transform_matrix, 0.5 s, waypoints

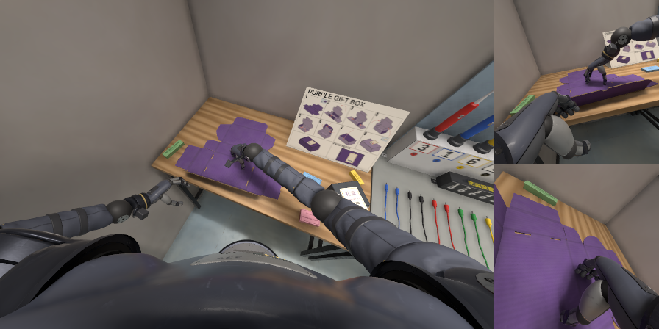R 560 90 17, 2 2 -100, 81 59 2, 77, tips 16 0 124, 21 92 125, 4 92 125, -12 93 122, -28 94 107. L 345 294 66, 13 -54 -83, -95 17 -26, 59, tips 15 -10 124, 21 -84 125, 4 -84 125, -12 -84 122, -28 -86 109. Base. Head 5 59. Camera 116 6 723, 52 5 -85, 9 -100 0
right matrix: -0.590 0.807 0.017 0.560 0.807 0.590 0.018 0.090 0.005 0.025 -1.000 0.017; gripper: 0.077; thumb: 0.016 0.000 0.124; index: 0.021 0.092 0.125; middle: 0.004 0.092 0.125; ring: -0.012 0.093 0.122; little: -0.028 0.094 0.107
left matrix: -0.280 -0.951 0.132 0.345 -0.827 0.169 -0.536 0.294 0.487 -0.259 -0.834 0.066; gripper: 0.059; thumb: 0.015 -0.010 0.124; index: 0.021 -0.084 0.125; middle: 0.004 -0.084 0.125; ring: -0.012 -0.084 0.122; little: -0.028 -0.086 0.109
base: 0.000 0.000 0.000
head: 0.087 1.027

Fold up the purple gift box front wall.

right matrix: -0.583 0.813 -0.008 0.559 0.813 0.583 -0.002 0.087 0.003 -0.008 -1.000 0.009; thumb: 0.017 0.000 0.124; middle: 0.004 0.091 0.125
left matrix: -0.317 -0.942 0.110 0.373 -0.815 0.212 -0.539 0.314 0.484 -0.261 -0.835 0.046; thumb: 0.015 -0.009 0.124; index: 0.021 -0.083 0.125
